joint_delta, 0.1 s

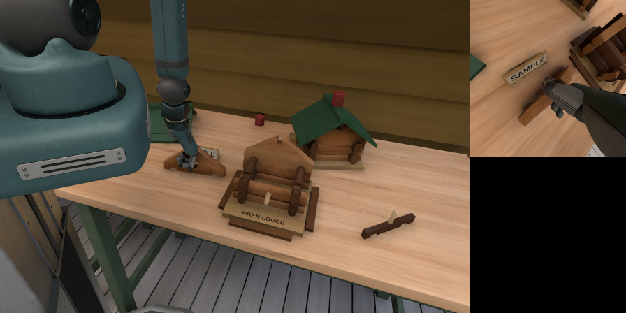R joints -55 59 127 -6 85, 216 286 868, -52 30 -80, 69 -40 -60, 0, tips 57 89 72, 22 58 85, 5 58 90. Torso joints 834. Base. Camera 132 -428 1375, 30 76 -57, 93 -35 2

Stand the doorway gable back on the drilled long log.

R513464525510488500t488503497i500500500m500501499
